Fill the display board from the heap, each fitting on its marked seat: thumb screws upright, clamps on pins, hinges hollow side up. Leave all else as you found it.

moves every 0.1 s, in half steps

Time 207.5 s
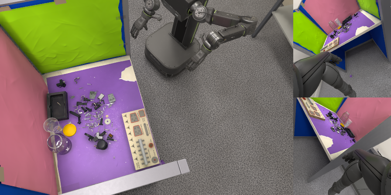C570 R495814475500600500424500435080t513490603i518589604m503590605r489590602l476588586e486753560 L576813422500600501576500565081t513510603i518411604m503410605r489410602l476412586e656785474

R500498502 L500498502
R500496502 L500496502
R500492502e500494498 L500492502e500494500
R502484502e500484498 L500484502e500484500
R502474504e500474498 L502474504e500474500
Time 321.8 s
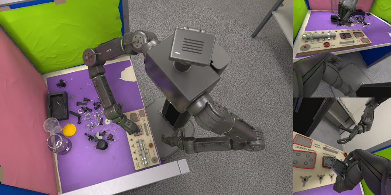C570 R485831324499599484595496469023t513515591i514563591m505538554r492535548l482535544e437765401 L541839321508572569588462530081t513510603i518411604m503410605r489410602l476412586e625765297

R522524605527404507500
R515528598526412505500
R510532588524424505500
R506538565520444502500
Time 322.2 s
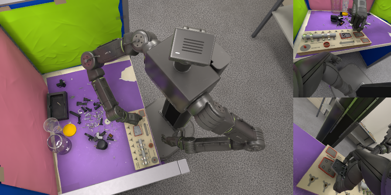C570 R487836339500600497599500513023t513515591i514563591m505538554r492535548l482535544e436764396 L541839321508572569588462530081t513510603i518411604m503410605r489410602l476412586e625765297

R503542543514464502500
R501534522508480501500
hold
hold
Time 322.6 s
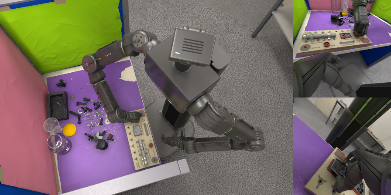C570 R487841343500600501597500525023t513515591i514563591m505538554r492535548l482535544e437766393 L541839321508572569588462530081t513510603i518411604m503410605r489410602l476412586e625765297

hold
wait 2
R502500502
R504504502
R504508504500498500500
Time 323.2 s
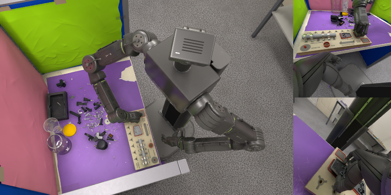C570 R487842343500600501597500525023t513515591i514563591m505538554r492535548l482535544e437766393 L541839321508572569588462530081t513510603i518411604m503410605r489410602l476412586e625765297

R504510502
R502510502
hold
hold
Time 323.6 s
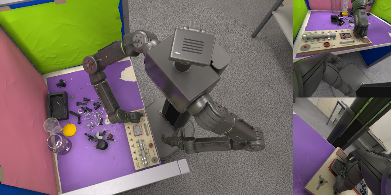C570 R488843343500600501596500526023t513515591i514563591m505538554r492535548l482535544e438767393 L541839321508572569588462530081t513510603i518411604m503410605r489410602l476412586e625765297

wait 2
Rt500502500i500497500
Rt500499500i500499500
Ri500501500
Rt500498500i500502500
